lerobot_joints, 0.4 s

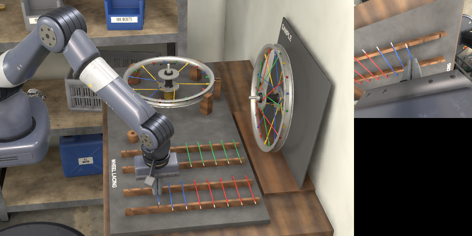R joints 43 56 65 9 66 45, 471 -344 66, 2 18 -98, -100 4 -1, 1. Torso joints 542. Base. Camera 334 -1432 1036, 14 82 -56, 98 -17 0
{"j1.pos": 43.3, "j2.pos": 56.1, "j3.pos": 64.8, "j4.pos": 8.9, "j5.pos": 65.7, "j6.pos": 44.6, "grip.pos": 1, "t1.pos": 542.0, "forward.pos": 0.0, "left.pos": 0.0, "turn_left.pos": 0.0}

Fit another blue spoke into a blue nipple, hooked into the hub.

{"j1.pos": 34.0, "j2.pos": 48.2, "j3.pos": 74.3, "j4.pos": 8.1, "j5.pos": 61.7, "j6.pos": 32.5, "grip.pos": 0, "t1.pos": 541.9, "forward.pos": 0.0, "left.pos": 0.1, "turn_left.pos": 0.0}
